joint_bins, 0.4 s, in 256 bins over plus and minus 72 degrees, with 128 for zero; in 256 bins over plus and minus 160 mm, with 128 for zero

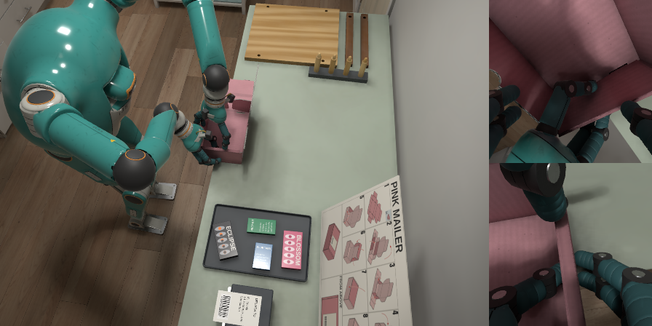R joints 109 55 -104 132 -139 76 31, 462 -120 26, 56 -2 -83, -10 -99 -4, 5, tips 0 -9 143, 12 11 146, -12 13 146. L joints 139 24 -119 84 -39 52 23, 449 -82 94, -12 -13 -98, 80 -60 -2, 100, tips 0 59 146, 12 -58 147, -12 -58 147. Torso joints 423. Base. Camera 692 -752 1095, -11 50 -86, 99 16 -3

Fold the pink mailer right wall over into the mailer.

128 128 128 128 128 128 128 8 128 117 133 128 135 130 128 136 131 128 128 128 128 128 128 128 206 128 128 128 128 128 128 128 128 128 128 128 128 128
